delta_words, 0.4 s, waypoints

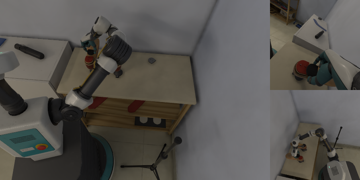R -276 723 769, -3 100 -8, -97 -1 25, 32, tips 15 9 124, 15 68 126, 7 44 73, -10 40 64, -21 39 59. Base. Camera 922, 2 84 55, 100 -3 0

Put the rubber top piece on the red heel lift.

R left 12 down 4 near 28 ccw 1 tipleft 1 close 15t500503500i500497499m500500501r500500500l500500500 B500500500
